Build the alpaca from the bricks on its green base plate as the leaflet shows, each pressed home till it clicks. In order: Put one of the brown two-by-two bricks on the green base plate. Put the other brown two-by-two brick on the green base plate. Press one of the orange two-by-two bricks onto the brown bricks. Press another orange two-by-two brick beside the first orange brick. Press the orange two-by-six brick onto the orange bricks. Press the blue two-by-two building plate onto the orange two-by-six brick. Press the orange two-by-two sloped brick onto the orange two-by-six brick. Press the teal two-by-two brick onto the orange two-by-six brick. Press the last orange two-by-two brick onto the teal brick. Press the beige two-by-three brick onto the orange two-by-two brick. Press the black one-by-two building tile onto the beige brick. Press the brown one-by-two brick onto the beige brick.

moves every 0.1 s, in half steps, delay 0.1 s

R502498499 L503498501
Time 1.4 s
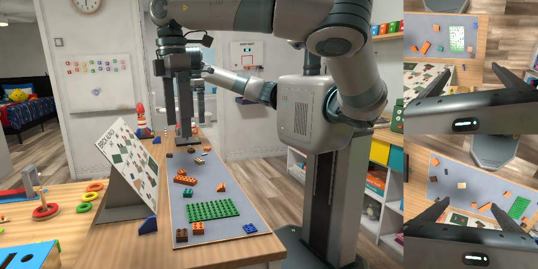C515 R492551511500600500534500406128e494497594 L485532396500600500534500406128e565479371

B499497500
B498488500
L503498501 B496476500
B494464500
B491454500
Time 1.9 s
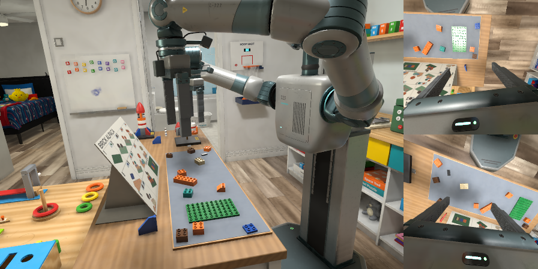C515 R491551516500600501534501406128e493497599 L484533401500600501535500406128e564479375

B490445500
B489439500
B488435500
B488433500
B488433500
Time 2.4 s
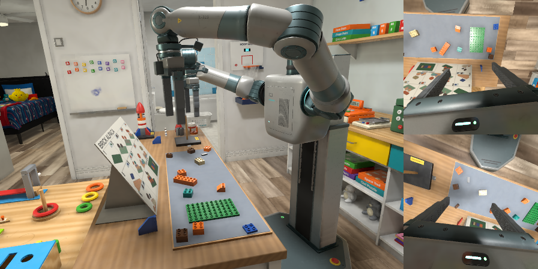C515 R486551547500600500534500406128e488497627 L478532432500600500534500406128e560479404

B489436500
B489442500
B491449500
B493458499
B495469499
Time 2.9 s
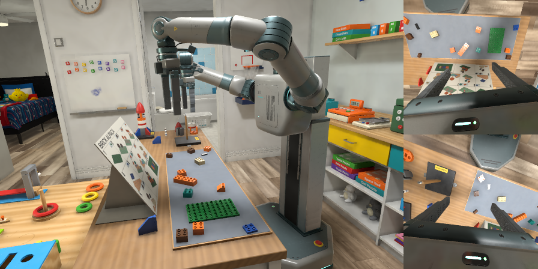C515 R481551576500600500534500406128e482497659 L473532461500600500534499406128e554479436

B496481500
hold
hold
hold
hold
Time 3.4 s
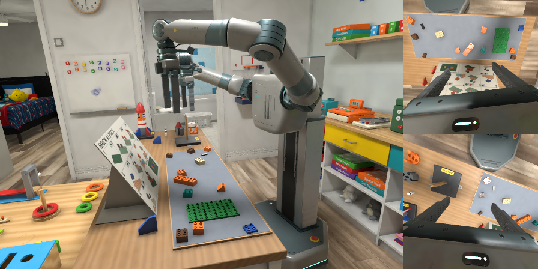C515 R480551584500600500534500406128e481497668 L472532469500600500534500406128e553479445

hold
hold
hold
hold
R503498503 L503498497500500500460
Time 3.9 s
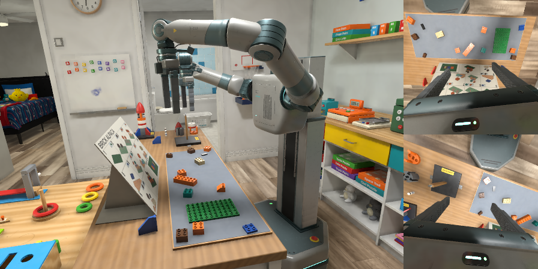C515 R480551585500600500534500406128e481497668 L472532470500600500534500406128e552479445

R503496522 L504498486500502500460
R506492551 L507502470500502500460
R508486588 L511524444500504500462
R510482619e552524605 L513552420500506500500
R512478644e568532623 L517580399500508500500
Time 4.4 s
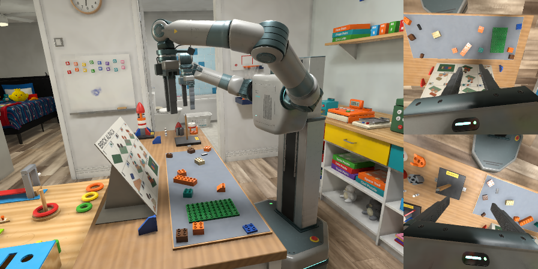C515 R480550592500600500534500406128e484498675 L473533465500600500533500406051e554480443

R512478656e580540627 L518594389500510500500
R514476662e587548623 L518600384500510500500
R515478664e592552612 L518600382501510502500
R513478658 L518600382499510503500
R513478647 L517600387498510501500e520560464
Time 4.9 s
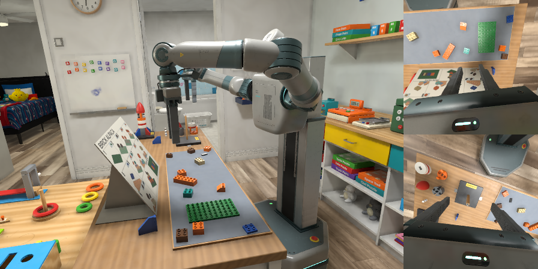C515 R482546625500600499534499406128e501507703 L476553442501600501527500404050e560493431

R509482615e568534559 L516586402498510501500e512550473
R507488584e554514541 L513570418498508501500e506540481
R505490559e545498527 L510558429498508501500e506536485
R504490551e542492524 L511564425498506501500e502540487
R505492547e541490520 L513576411500508500500e502548487
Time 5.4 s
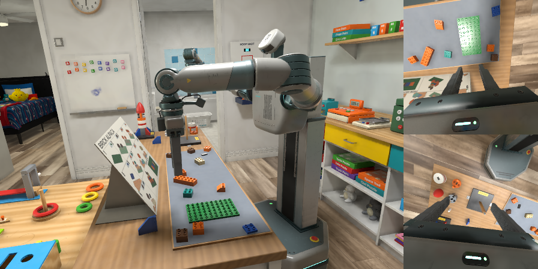C515 R484542650500600499534499406128e517514717 L479573420500600500519500402050e564503424

R504492539e533490516 L515588400501510502500
L516590396501510502500
L515584406498510501500
R503498501 L514572422498508501500
L510560442498508501500
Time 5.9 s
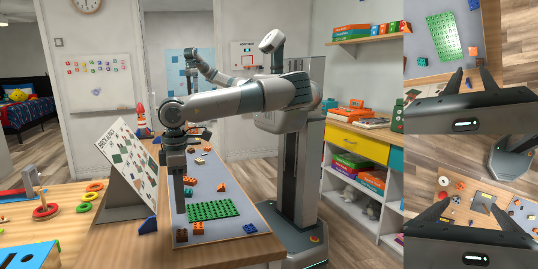C515 R484542656500600500534500406128e524513720 L482591399500600501512501401050e564515421

L508546460498506501500
L504532475498506501500
hold
hold
hold
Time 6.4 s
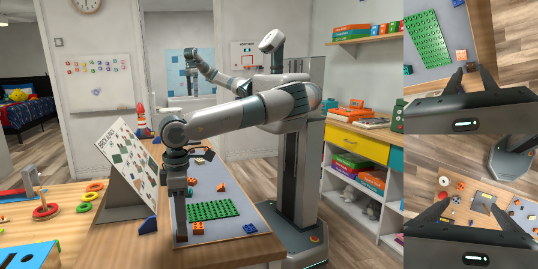C515 R484542656500600500534500406128e524513720 L483600392500600500508500400050e562522421

hold
hold
hold
R504496501
L504496501
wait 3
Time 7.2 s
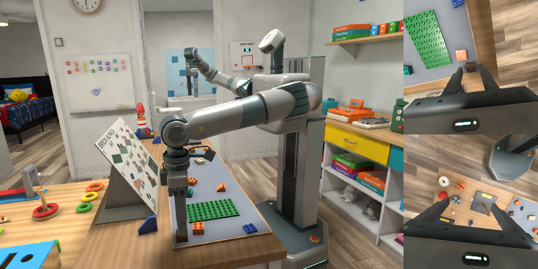C515 R485541656500600500534500406128e524513720 L483599392500600500508500400050e562521421

hold
L498516501501502502500
L496532501
L496540501
L498534501500502500500
L500520500
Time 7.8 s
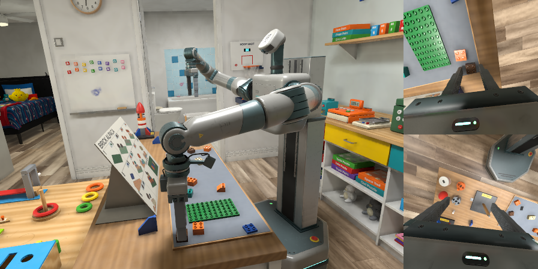C515 R485541656500600500534500406128e524513720 L482604392500600500507500400050e562524421

L502510499
hold
hold
L503498501500500500460
L503498501500500500460
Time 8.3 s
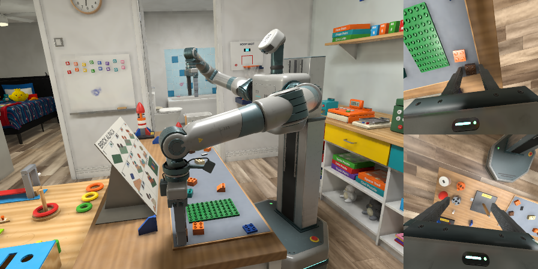C515 R485541656500600500534500406128e524513720 L482607392500600500506500400050e561526421

L503498501500500500462
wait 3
L502480499e496486506
L503458503
L510432516500498500500
L518422536500496500500
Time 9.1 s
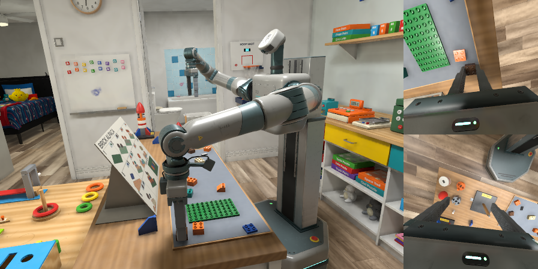C515 R485541656500600500534500406128e524513720 L482604392500600500506500400030e561523421

L534444569500494500500
L546474599500494500500e563466475
L554506611502492499500e561480475
L553522607502492499500
L544532588504490499500
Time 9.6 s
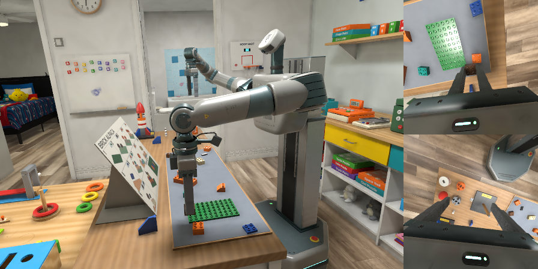C515 R485541656500600500534500406128e524513720 L488595407499600499510499401030e573515417

L534534571502492499500
L524532547502492499500
L516530530502494499500
L509520514
hold
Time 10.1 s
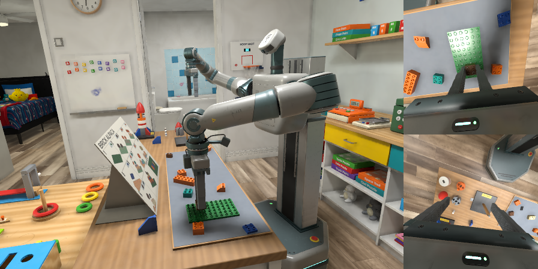C515 R485541656500600500534500406128e524513720 L495601421500600500517500401030e579516414

hold
hold
L502502499
L502504499
L500506500
L498504501
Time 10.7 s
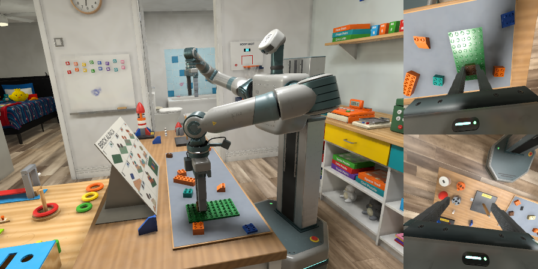C515 R485541656500600500534500406128e524513720 L496603422500600500517500401030e579517414

L499502503
L501500504
L505498503
L506498500
L505500496
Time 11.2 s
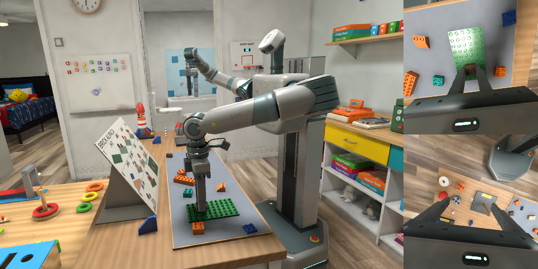C515 R485541656500600500534500406128e524513720 L495604422500600500517500401030e578518414

L501500496
L501504497
L500508500
L500512500
L502516499
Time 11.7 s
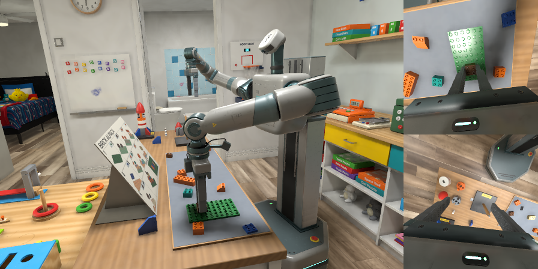C515 R485541656500600500534500406128e524513720 L496604422500600500517500401030e579518414

L502516499
L502514499
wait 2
L502506499
L502500499
hold
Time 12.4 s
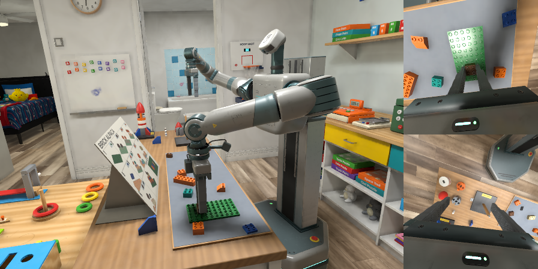C515 R485541656500600500534500406128e523513720 L496605422500600500517500401030e578518414

L503500501500500500519
L503500501
hold
hold
hold
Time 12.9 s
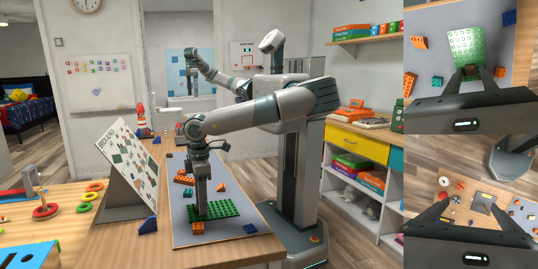C515 R485541656500600500534500406128e524513720 L496605422500600500517500401049e579518414

hold
L503476501e497484503
L501450504
L498422526500498500500
L497414554500496500500
L493434597500494500500e476462516
L489464632500490500500e458464525
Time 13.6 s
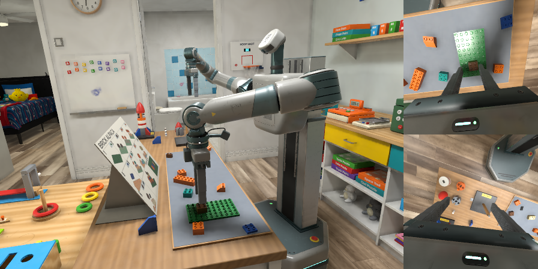C515 R485541656500600500534500406128e524513720 L495595425500600500518500402049e579513415

L487492656500488500500
L485504663500488500500
L486506665502486499500e422482543
L488508664502486499500e414480552
L488508664502484499500e408480560
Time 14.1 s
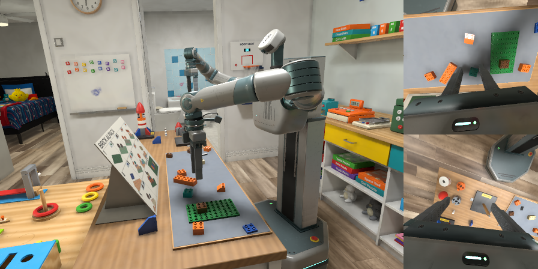C515 R485541656500600500534500406128e524513720 L492591453499600499525499403049e567507421

L488508664502484499500e405484568
L486508665503482501500e405486574
L485508663503482501500e405486582
L488506664503482501500e405486593
L488506664502482499500
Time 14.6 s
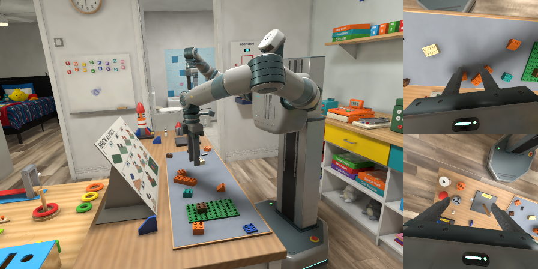C515 R484541656500600500534500406128e524513720 L488593493500600499538499408049e547502436

L488506664502484499500
L487508663502484499500
L486508661503484501500e419500622
L486508661501484502500e426498630
L487506656501484502500e434500632
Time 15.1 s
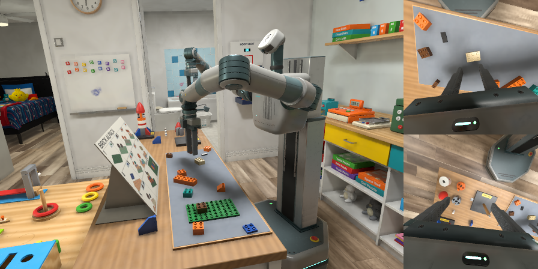C515 R484541656500600500534500406128e524513720 L485595525501600499549499413049e527501460

L488506647503484501500e443508627
L489508626503486501500
L493510604503488501500
L496514575501490502500
L498516549501490502500
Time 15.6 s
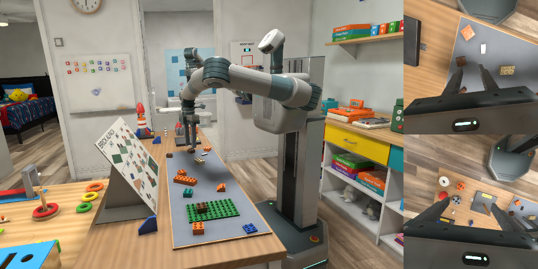C515 R484541656500600500534500406128e523513720 L481597559500600499559499420049e515501486

L498512526
hold
hold
hold
hold
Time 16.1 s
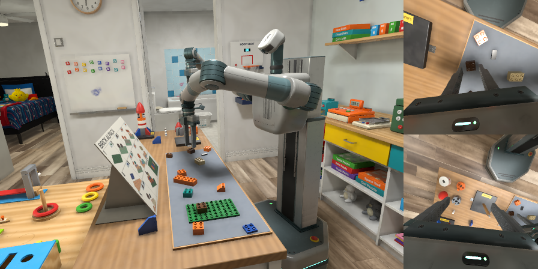C515 R485541656500600500534500406128e523513720 L481600566500600500563500422049e513503492

hold
hold
L503498497
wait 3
L504514501500502500500
L505530503502504499500
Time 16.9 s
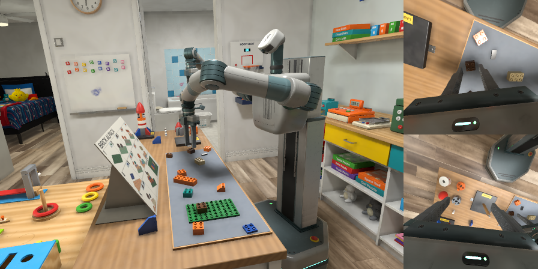C515 R485541656500600500534500406128e524513720 L481600565500600500563500422049e513503492

L505538503
L503532501
L502520499
L502510499
hold
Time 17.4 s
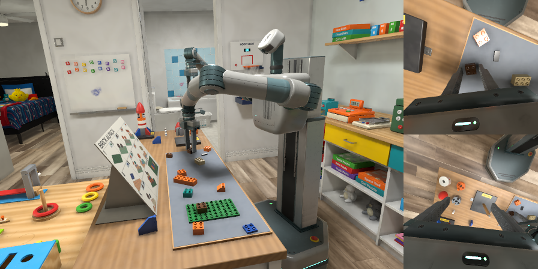C515 R484541656500600500534500406128e524513720 L481606566500600500561500421049e512508492

hold
L502498499500500500460
L502498499500500500460
L504498499500500500460
L504498499500500500490
L504498499500500500490
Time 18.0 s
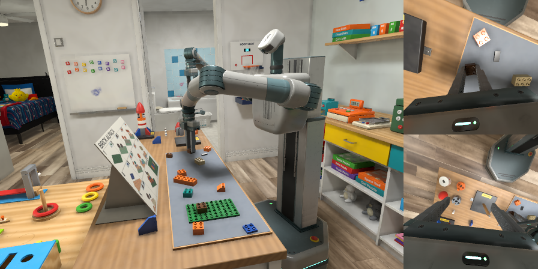C515 R484541656500600500534500406128e524513720 L481607566500600500561500421030e512508492

L502498499500500500490
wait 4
L504478492500502500500e505484496
L506460479500504500500e511470484
L513450443501508502500
L523456406500508500500
